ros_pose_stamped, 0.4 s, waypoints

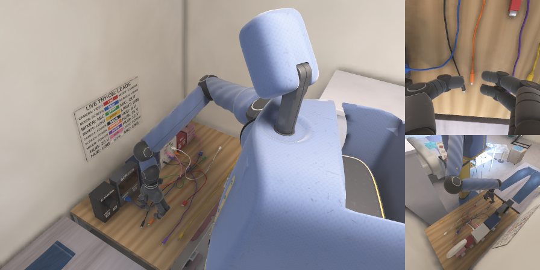R 526 -296 59, 1 3 -100, -97 23 0, 31, tips 0 -27 158, 15 26 160, -15 26 160. Base. Camera 96 514 1234, 19 -76 -61, -96 -28 4
pose: {position: {x: 0.5263, y: -0.2961, z: 0.0588}, orientation: {x: -0.622, y: 0.783, z: 0.008, w: 0.013}}
gripper: {position: 0.0312}
thumb: {thumb_x: 0.0000, thumb_y: -0.0274, thumb_z: 0.1583}
index: {index_x: 0.0152, index_y: 0.0262, index_z: 0.1596}
middle: {middle_x: -0.0152, middle_y: 0.0264, middle_z: 0.1601}
base: {forward: 0.0000, left: 0.0000, turn_left: 0.000}

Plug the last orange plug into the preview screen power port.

pose: {position: {x: 0.5259, y: -0.2946, z: 0.0338}, orientation: {x: -0.655, y: 0.756, z: 0.002, w: 0.011}}
gripper: {position: 0.0315}
thumb: {thumb_x: 0.0000, thumb_y: -0.0274, thumb_z: 0.1584}
index: {index_x: 0.0152, index_y: 0.0260, index_z: 0.1597}
middle: {middle_x: -0.0152, middle_y: 0.0262, middle_z: 0.1597}
